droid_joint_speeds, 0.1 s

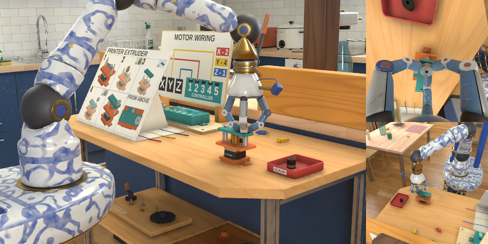R joints -5 36 -56 95 32 66 150, 448 -270 86, 0 0 -100, -87 50 0, 20, tips 0 -19 132, 16 8 132, -15 10 132. Torso joints 478. Base. Camera -508 -945 375, 72 66 -22, 68 -74 -3

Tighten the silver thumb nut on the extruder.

[0.10, -0.09, 0.17, 0.01, -0.13, -0.06, -0.65, 0.84, 0.000, 0.000, 0.000, 0.010, 0.006, 0.002, 0.000, 0.000, 0.000, 0.000, 0.000, 0.000, 0.00]
